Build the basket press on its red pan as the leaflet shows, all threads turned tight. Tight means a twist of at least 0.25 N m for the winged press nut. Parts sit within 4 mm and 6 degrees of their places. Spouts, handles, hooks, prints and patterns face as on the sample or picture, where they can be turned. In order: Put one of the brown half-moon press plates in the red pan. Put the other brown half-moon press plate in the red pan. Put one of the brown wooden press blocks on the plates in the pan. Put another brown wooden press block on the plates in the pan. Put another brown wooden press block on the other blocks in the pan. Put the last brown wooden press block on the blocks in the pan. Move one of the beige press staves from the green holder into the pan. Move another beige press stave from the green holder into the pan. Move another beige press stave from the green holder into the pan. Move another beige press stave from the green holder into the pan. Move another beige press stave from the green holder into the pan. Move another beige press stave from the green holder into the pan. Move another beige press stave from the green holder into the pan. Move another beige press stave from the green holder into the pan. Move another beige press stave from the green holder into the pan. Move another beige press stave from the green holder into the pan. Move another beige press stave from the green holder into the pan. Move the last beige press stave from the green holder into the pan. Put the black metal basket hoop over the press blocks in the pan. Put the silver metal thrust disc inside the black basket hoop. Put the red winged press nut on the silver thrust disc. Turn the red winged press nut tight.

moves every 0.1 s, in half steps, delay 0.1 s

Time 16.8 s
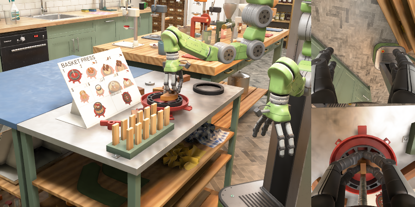C521 R527627638510599494447500415000t518493646i518506646m482513648r482487648e588589673 L606632517500600500466500594126t518574647i518426647m482426647r482574647e647596576

R502502504500500498500
R499504508502500496500
R499506506e494492499
R502508504e500498500
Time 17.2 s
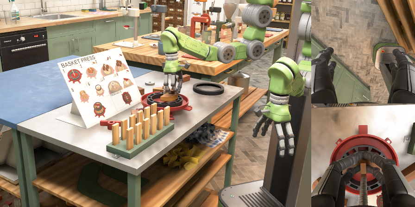C521 R527628639512599495447502415000t518493646i518506646m482513648r482487648e587588673 L606632517500600500466500594126t518574647i518426647m482426647r482574647e647595576

R504516502e502506502
R504524502e502512502
R502528502e502510502
R500524500e502510500
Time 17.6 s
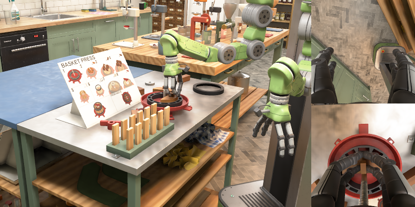C521 R527633639512599495447502415000t518493646i518506646m482513648r482487648e588589673 L606632517500600500466500594126t518574647i518426647m482426647r482574647e647596576

R502514502e500506500
R502502502
R502498502
hold
Rr500508497
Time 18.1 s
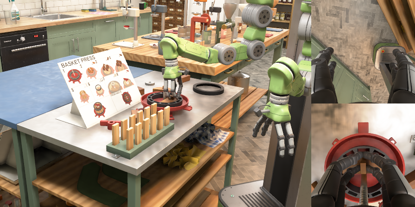C521 R527635639512599495447502415000t518493646i518506646m482513648r482487648e589590673 L606632517500600500466500594126t518574647i518426647m482426647r482574647e647596576

R502500502t500499500i500500499m500495498r500505498
Rt500493500i500507500m500501498r500499498
R502500502t500490501i500512501m500505499r500495499
R502496502t500491500m500505499r500495499
R502478500m500505500r500495500
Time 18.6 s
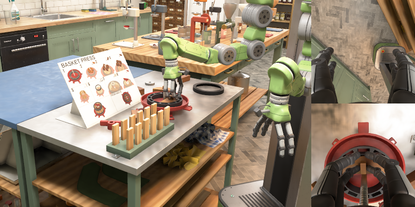C521 R527635639512599495447502415015t518484647i518515647m482517646r482484646e589590673 L606632517500600500466500594126t518574647i518426647m482426647r482574647e647596576

R502464500t500498500i500503500m500502500r500498500
R502464500497506506500
R506476503495516512500
R517490508497524516500
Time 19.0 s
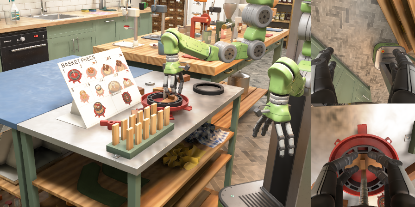C521 R527629639509599493444499417020t518482647i518518647m482519646r482481647e589588673 L606632517500600500466500594126t518574647i518426647m482426647r482574647e647596576

R531500517496528518500t500498500i500502500m500501500r500499500
R539506532497532516500
R540510546499536512500
R523516560501536506500r500499500
